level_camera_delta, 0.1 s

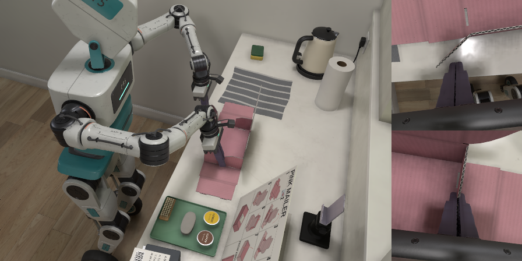R 154 1161 946, 34 94 -9, -26 0 -97, 2. L 95 1152 1223, 17 98 -4, -27 0 -96, 0. Base. Camera 1179, 3 72 69, 100 -4 0

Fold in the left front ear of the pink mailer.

R500515500500500501498 L503503500500500500505 B500500500
